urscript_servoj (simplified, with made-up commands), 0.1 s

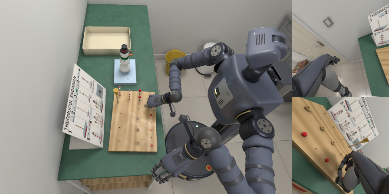R joints 34 30 -68 124 -3 -106 60, 440 -123 35, 9 -29 -95, 100 -1 10, 1, tips 18 34 106, 19 56 109, 7 44 65, -10 41 58, -21 40 53. L joints 96 69 -65 124 73 -105 70, 462 316 349, 0 0 -100, -92 -38 0, 96, tips 15 12 123, 21 -106 124, 4 -106 125, -13 -107 122, -28 -104 102. Torso joints 691. Base. Camera 619 469 1090, -12 -53 -84, -99 11 7
right: servoj([0.5850, 0.5204, -1.1821, 2.1627, -0.0603, -1.8416, 1.0477])
right: rq_move(252)
right: set_thumb([0.018, 0.034, 0.106])
right: set_index([0.019, 0.056, 0.109])
right: set_middle([0.007, 0.044, 0.065])
right: set_ring([-0.010, 0.041, 0.058])
right: set_little([-0.021, 0.040, 0.053])
left: servoj([1.6724, 1.1982, -1.1273, 2.1701, 1.2656, -1.8253, 1.2222])
left: rq_move(0)
left: set_thumb([0.015, 0.012, 0.123])
left: set_index([0.021, -0.106, 0.124])
left: set_middle([0.004, -0.106, 0.125])
left: set_ring([-0.013, -0.107, 0.122])
left: set_little([-0.028, -0.104, 0.102])
set_torso([0.691])
set_base([0.000, 0.000, 0.0000])

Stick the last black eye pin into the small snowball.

right: servoj([0.6186, 0.5192, -1.1412, 2.1616, -0.0259, -1.8518, 1.0213])
right: rq_move(255)
right: set_thumb([0.018, 0.035, 0.105])
right: set_index([0.019, 0.053, 0.107])
right: set_middle([0.007, 0.044, 0.066])
right: set_ring([-0.010, 0.042, 0.060])
right: set_little([-0.021, 0.040, 0.054])
